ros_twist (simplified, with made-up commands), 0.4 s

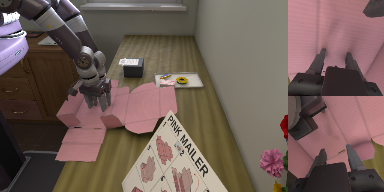R 508 -65 864, 6 5 -100, 95 -32 4, 55. L 494 52 795, 0 0 -100, -100 0 0, 55. Base. Camera 748 -732 1383, -6 82 -57, 100 6 -1

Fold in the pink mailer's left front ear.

right_twist: {linear: {x: -0.049, y: 0.005, z: -0.144}, angular: {x: -0.13, y: 0.09, z: 0.74}}
right_gripper: {position: 0.055}
left_twist: {linear: {x: 0.000, y: 0.000, z: 0.000}, angular: {x: 0.00, y: 0.00, z: 0.00}}
left_gripper: {position: 0.055}
cmd_vel: {linear: {x: 0.000, y: 0.000}, angular: {z: 0.000}}
